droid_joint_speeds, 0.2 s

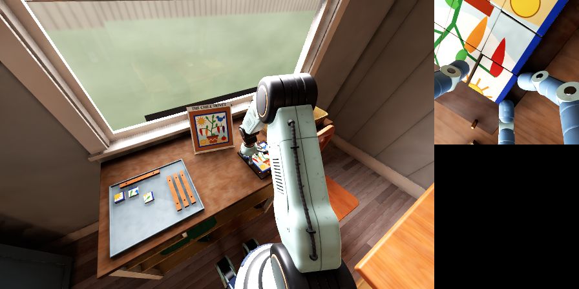R joints 24 36 104 -17 27 -100, 430 -258 36, 1 -22 -98, -3 97 -22, 50, tips 0 -53 146, 20 11 146, -20 12 147. Torso joints 248. Base. Camera 45 172 717, 61 -33 -72, -48 -88 0

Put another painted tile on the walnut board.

[0.02, 0.01, -0.04, -0.01, 0.03, -0.02, 0.65, 0.000, 0.000, 0.000, 0.000, 0.000, 0.000, 0.000, 0.000, 0.000, 0.000, 0.000, 0.000, 0.00]
